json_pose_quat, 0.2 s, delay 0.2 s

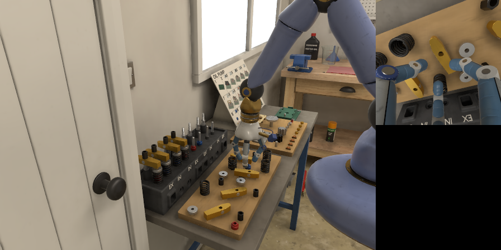R 434 -9 79, 1 0 -100, 72 69 1, 40, tips 0 -28 146, 25 14 146, -25 14 147. Base. Camera 141 823 594, 49 -77 -40, -85 -52 -3
{"arm": {"position": [0.434, -0.009, 0.079], "rotation": [0.006, 0.394, 0.919, 0.005], "gripper": 0.040, "thumb": [0.000, -0.028, 0.146], "index": [0.025, 0.014, 0.146], "middle": [-0.025, 0.014, 0.147]}, "base": [0.000, 0.000, 0.000]}

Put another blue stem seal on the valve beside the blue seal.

{"arm": {"position": [0.436, -0.021, 0.087], "rotation": [0.005, 0.638, 0.770, 0.004], "gripper": 0.041, "thumb": [0.000, -0.028, 0.147], "index": [0.024, 0.014, 0.146], "middle": [-0.025, 0.014, 0.146]}}
